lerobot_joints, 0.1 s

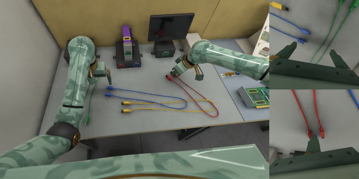R joints 62 48 -77 88 85 -66 22, 539 -257 35, 27 20 -94, -59 80 0, 0. L joints 33 -6 -12 89 70 -160 84, 487 140 67, 0 0 -100, 0 100 0, 110. Torso joints 353. Base. Head -5 59. Camera 128 -6 574, 52 -5 -85, -9 -100 0
{"right_j1.pos": 62.1, "right_j2.pos": 48.2, "right_j3.pos": -77.1, "right_j4.pos": 87.8, "right_j5.pos": 84.8, "right_j6.pos": -66.3, "right_j7.pos": 21.9, "right_grip.pos": 0, "left_j1.pos": 33.1, "left_j2.pos": -6.2, "left_j3.pos": -11.7, "left_j4.pos": 89.4, "left_j5.pos": 70.4, "left_j6.pos": -160.0, "left_j7.pos": 83.8, "left_grip.pos": 100, "t1.pos": 353.2, "forward.pos": 0.0, "left.pos": 0.0, "turn_left.pos": 0.0, "pan.pos": -5.1, "tilt.pos": 58.7}

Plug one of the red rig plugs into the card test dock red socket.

{"right_j1.pos": 62.1, "right_j2.pos": 47.8, "right_j3.pos": -76.7, "right_j4.pos": 84.9, "right_j5.pos": 86.2, "right_j6.pos": -65.7, "right_j7.pos": 18.7, "right_grip.pos": 0, "left_j1.pos": 33.4, "left_j2.pos": -6.0, "left_j3.pos": -12.0, "left_j4.pos": 88.9, "left_j5.pos": 70.2, "left_j6.pos": -159.4, "left_j7.pos": 83.6, "left_grip.pos": 100, "t1.pos": 353.0, "forward.pos": -0.1, "left.pos": -0.1, "turn_left.pos": 0.0, "pan.pos": -5.1, "tilt.pos": 58.7}
